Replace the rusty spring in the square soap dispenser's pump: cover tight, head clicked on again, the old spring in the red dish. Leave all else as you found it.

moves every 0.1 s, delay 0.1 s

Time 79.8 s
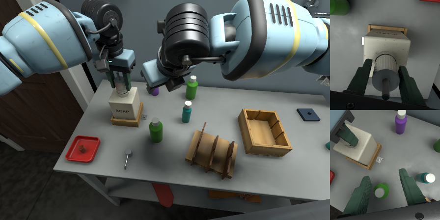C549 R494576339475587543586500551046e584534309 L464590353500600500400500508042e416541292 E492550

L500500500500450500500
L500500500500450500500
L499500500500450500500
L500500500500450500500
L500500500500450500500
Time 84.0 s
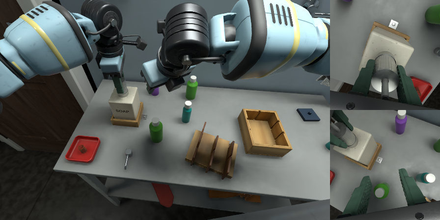C549 R494576339475587543586500551046e584534309 L463590353500600500494500400034e416542292 E492550

L501500500500527500500
L501500500500528500500
L501500500501528500500
L500500500501526500500
L499500501500520500500
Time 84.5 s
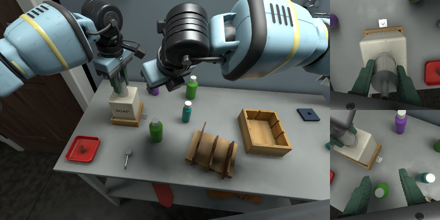C549 R494576339475587543586500551046e584534309 L464590353500600500447500415034e416542292 E492550

L499500501500514500500
L501500500500497500500
L501500500
hold
hold
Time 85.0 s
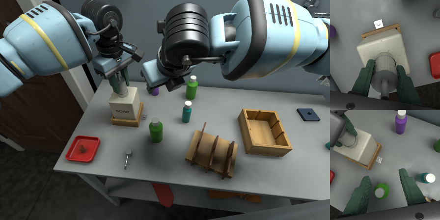C549 R494576339475587543586500551046e584534309 L464590353500600499440500420034e416542292 E492550

hold
R494507491500502500506
R487515482499504500500 L500500501500499500518
R480523474498506499500
R477526469498507499500 L500498500
R476528467498507499500 L500487499
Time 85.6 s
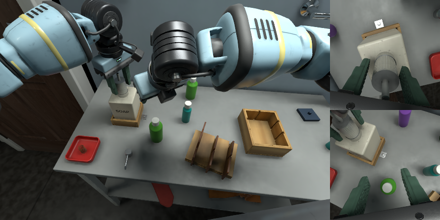C549 R487583330478588543589500545052e574538311 L464590353500600499440500420052e416541292 E492550

R476529467498508499500 L499474499
R477531468498508499500 L495464498501499500500
R478533470498507499500e465516499 L488462496503498500500
R480535473498507500500 L474475490507495500500
R482535475499507500500 L461491485510493501500
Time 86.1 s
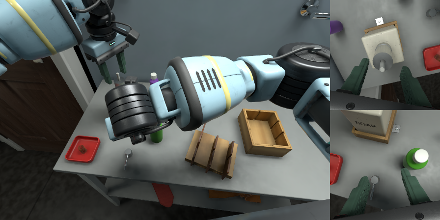C549 R475600313486590542595500532052e554548311 L460575351500600503443503418052e409534289 E492550

R486528481499506499500 L454498483511493501500
R491519488499504499500 L454498482511493500500
R496510494 L455498482511493500500
R500504498 L455498482510493501500
L455498482510493501500
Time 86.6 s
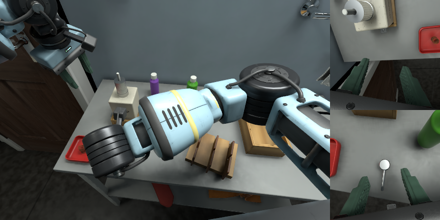C549 R470612306490591541597500524052e547554309 L435573342497597524454520414052e381536273 E492550

L457498483510493501500
L466498487508495501500
L477499492505496501500
L489500496503498500500
hold
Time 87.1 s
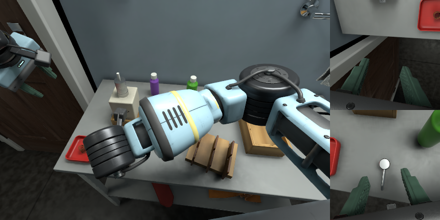C549 R470612306490591541597500524052e547554309 L417572335493592538463533413052e369538259 E492550

hold
hold
R499509505500500500486
R498519509
R497523510
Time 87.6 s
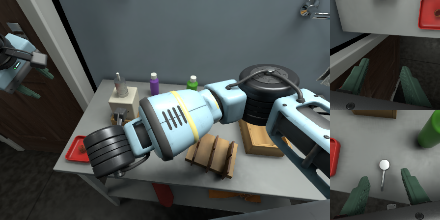C549 R469614307490591541597500524044e547556309 L417572335493592538463533413052e369538259 E492550

R497521510
R498517508
R498514506
R499512505
R499510505
